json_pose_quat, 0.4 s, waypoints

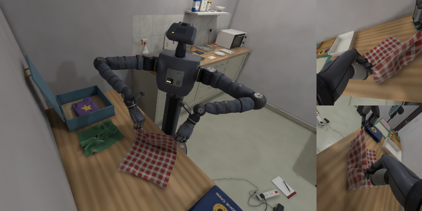R 455 -112 984, 1 0 -100, 47 88 1, 0, tips 13 46 123, 22 51 126, 3 49 127, -12 47 122, -28 49 109. L 454 131 983, -4 -25 -97, -98 21 -1, 0, tips 15 -43 124, 22 -51 126, 5 -47 125, -13 -46 122, -28 -49 109. Base. Camera 1068 159 1690, -76 -20 -62, -32 94 9
{"right": {"position": [0.455, -0.112, 0.984], "rotation": [0.006, 0.241, 0.970, 0.002], "gripper": 0.000, "thumb": [0.013, 0.046, 0.123], "index": [0.022, 0.051, 0.126], "middle": [0.003, 0.049, 0.127], "ring": [-0.012, 0.047, 0.122], "little": [-0.028, 0.049, 0.109]}, "left": {"position": [0.454, 0.131, 0.983], "rotation": [0.097, 0.624, -0.771, 0.084], "gripper": 0.000, "thumb": [0.015, -0.043, 0.124], "index": [0.022, -0.051, 0.126], "middle": [0.005, -0.047, 0.125], "ring": [-0.013, -0.046, 0.122], "little": [-0.028, -0.049, 0.109]}, "base": [0.000, 0.000, 0.000]}

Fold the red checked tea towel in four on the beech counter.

{"right": {"position": [0.461, -0.113, 0.980], "rotation": [0.002, 0.242, 0.970, 0.000], "thumb": [0.021, 0.083, 0.098], "index": [0.018, 0.024, 0.112], "middle": [0.005, 0.034, 0.117]}, "left": {"position": [0.460, 0.131, 0.980], "rotation": [0.099, 0.624, -0.771, 0.082], "gripper": 0.001, "thumb": [0.021, -0.084, 0.098], "index": [0.018, -0.024, 0.111], "middle": [0.005, -0.035, 0.118], "ring": [-0.013, -0.047, 0.122], "little": [-0.028, -0.050, 0.109]}, "base": [0.001, 0.000, 0.000]}
